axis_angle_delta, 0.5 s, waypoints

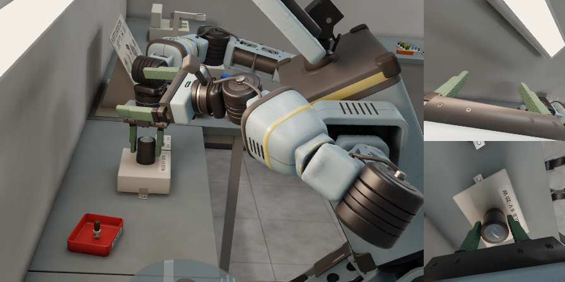R 528 -53 88, 0 0 -100, -99 11 0, 55. L 501 288 355, 94 -31 -13, -24 -90 36, 110. Camera 336 1323 698, 2 -92 -38, -99 -6 9

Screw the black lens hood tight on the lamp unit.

right position: 0.0 0.0 0.0; rotation: 0.00 0.00 1.00 15.2; gripper: 5.4
left position: 0.0 0.0 0.0
